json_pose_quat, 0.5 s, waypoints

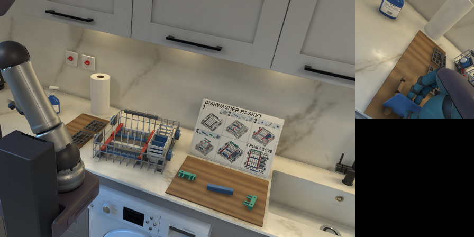R 347 325 83, 0 0 -100, 100 3 0, 15, tips 15 32 125, 24 62 125, 6 61 125, -10 41 66, -21 39 59. Base. Camera -634 -571 900, 85 23 -47, 33 -94 13
{"arm": {"position": [0.347, 0.325, 0.083], "rotation": [0.000, 0.698, 0.716, 0.000], "gripper": 0.015, "thumb": [0.015, 0.032, 0.125], "index": [0.024, 0.062, 0.125], "middle": [0.006, 0.061, 0.125], "ring": [-0.010, 0.041, 0.066], "little": [-0.021, 0.039, 0.059]}, "base": [0.000, 0.000, 0.000]}

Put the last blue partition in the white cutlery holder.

{"arm": {"position": [0.347, 0.325, 0.081], "rotation": [0.000, 0.698, 0.716, 0.001], "gripper": 0.002, "thumb": [0.015, 0.039, 0.125], "index": [0.024, 0.055, 0.126], "middle": [0.006, 0.055, 0.126]}}
